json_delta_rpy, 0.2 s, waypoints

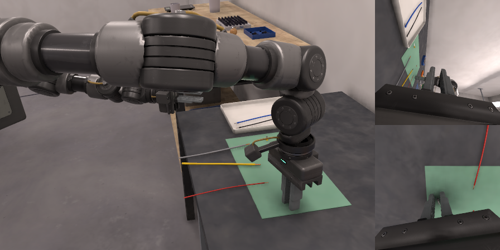R 364 -724 14, 0 0 -100, 53 85 0, 14. L 525 -376 124, 26 -97 0, 0 0 100, 14. Camera -179 -920 494, 68 57 -46, 61 -79 -8

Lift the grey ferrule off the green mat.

{"right": {"position": {"x": -0.1, "y": 0.4, "z": -0.3}, "grip": 0.00}, "left": {"position": {"x": 0.5, "y": -0.1, "z": 0.2}, "rotation": {"roll": 0.4, "pitch": 0.0, "yaw": 0.0}}}
